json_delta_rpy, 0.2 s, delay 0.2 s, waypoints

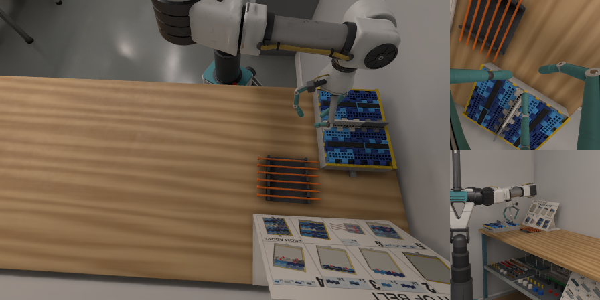R 572 -403 101, 10 -18 -98, -48 86 -21, 55, tips 0 -31 173, 32 18 188, -30 17 184. Base. Camera 511 -807 682, -19 28 -94, 84 54 0

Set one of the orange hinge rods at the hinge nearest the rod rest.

{"arm": {"position": {"x": -6.3, "y": -63.7, "z": 0.0}, "rotation": {"roll": 1.3, "pitch": 0.6, "yaw": 0.0}, "grip": 0.15, "thumb": {"thumb_x": 0.0, "thumb_y": 12.8, "thumb_z": -5.2}, "index": {"index_x": -14.8, "index_y": -8.7, "index_z": -19.9}, "middle": {"middle_x": 14.8, "middle_y": -8.6, "middle_z": -16.3}}, "base": {"forward": 0.0, "left": 0.8, "turn_left": 0.0}}
